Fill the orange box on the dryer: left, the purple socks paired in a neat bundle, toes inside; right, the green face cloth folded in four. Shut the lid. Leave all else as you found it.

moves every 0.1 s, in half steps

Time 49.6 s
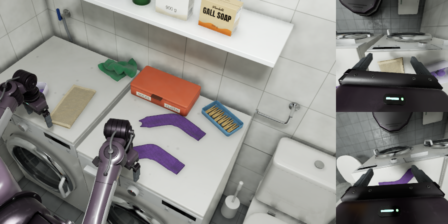C548 R469734389500600500418500557110e454703303 L376754459500600500418500557110e364702370

R500498497 L500498497
R510488510513482490500 L508482494513522504500
R523470528533452474500 L522458488531554508500
R532456536542434460500 L529444481543574513500
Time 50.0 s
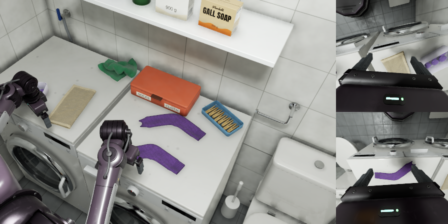C548 R472730394511598517407504536110e458704299 L378749458498599515435487575110e361704364

R533452538541432451500 L531438480544580520500
R532454542537434447500 L532440484543576527500
R528458543529438444500 L532444487542572532500
R525466538519444446470 L531452488538566536500e344432553
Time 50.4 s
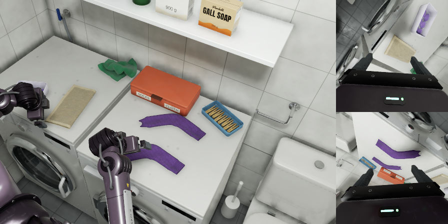C548 R478721403532580550408539494110e484698292 L386736454495587548491451587110e335700360

R520474528512452450500 L527456490532556536500
R517476519506458453500e608414520 L524458490530548535500
R516480512502466460500e570432520 L518464490525538529500
R509486505499476472500 L510476490517526525500
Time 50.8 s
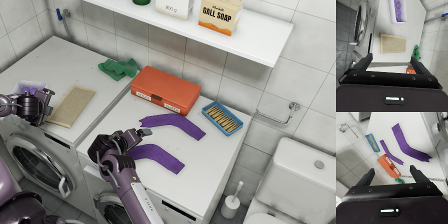C548 R481716408539567564431567472094e508681296 L391728452494574567532438572110e311678381

R506488503497482477500 L510478493515518520500
R506490503495484479500 L510478493513518518500
R504490504497484477500 L511480491512518520500
R504490504498484479500 L513482493513518521500
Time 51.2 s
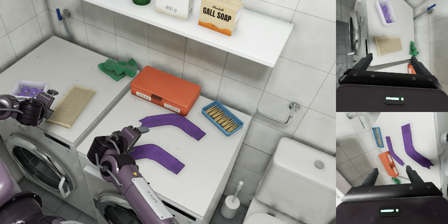C548 R482714409541562567448576462080e514672300 L393724451493566575551438560110e311664395

R506490503495482479500 L511482494513518521500
R506492503492480476500 L510480493512518522500
R504492501490480473500 L510480490513518524500
R503490500490482473500 L511480491515518525500
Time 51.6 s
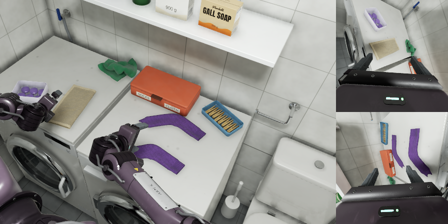C548 R483713410543558569469582451080e518664304 L395720450492557582568443546110e316653406

R501492501488480475500 L513478493513518527500e536492529
R501490501487476471500 L517476494513520529470
R504488501478466454500 L525466497514532541500
R504482504469454440500 L535454501511544552500
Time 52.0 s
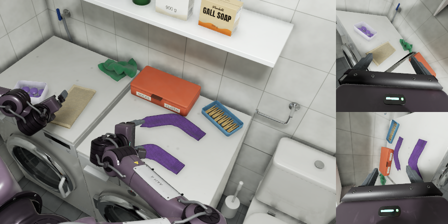C548 R484710411543555572506577437080e520657308 L400713450497547588589462524110e323650413

R504482504463450431500 L541452506502550552500
R504484501466454434500 L541458509497550544500
R503486500475466448500 L533468509495542531500
R501490501482476464500 L524478507495530520500e517426519
